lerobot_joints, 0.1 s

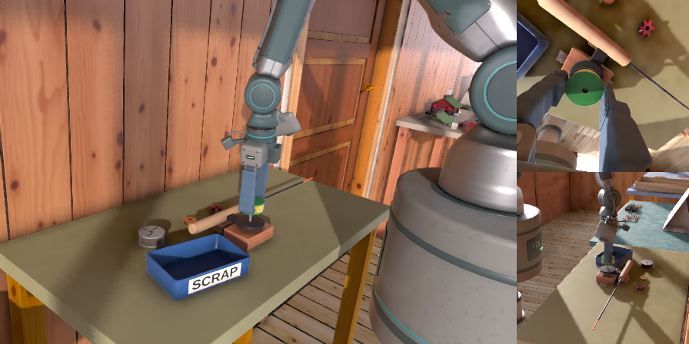R joints -2 42 122 -30 16 -164, 482 -22 95, 3 -14 -99, 26 -96 14, 55. Torso joints 318. Camera 1 755 466, 50 -80 -32, -82 -56 11
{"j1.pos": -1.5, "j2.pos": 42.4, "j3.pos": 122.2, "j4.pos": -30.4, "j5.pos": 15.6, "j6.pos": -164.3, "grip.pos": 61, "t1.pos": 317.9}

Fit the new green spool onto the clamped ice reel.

{"j1.pos": -1.5, "j2.pos": 43.5, "j3.pos": 121.9, "j4.pos": -31.8, "j5.pos": 15.0, "j6.pos": -162.8, "grip.pos": 55, "t1.pos": 317.9}
